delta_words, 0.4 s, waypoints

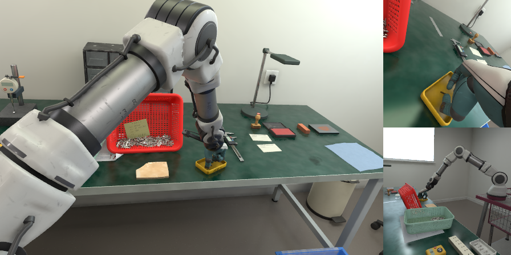R 131 555 804, 0 100 0, 45 0 89, 4, tips 18 33 106, 18 61 108, 6 43 72, -10 40 64. Camera 1319, 5 45 89, 99 -11 0

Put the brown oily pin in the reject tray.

R left 3 up 46 near 5 open 17t498489501i498512500m500500501r500500501
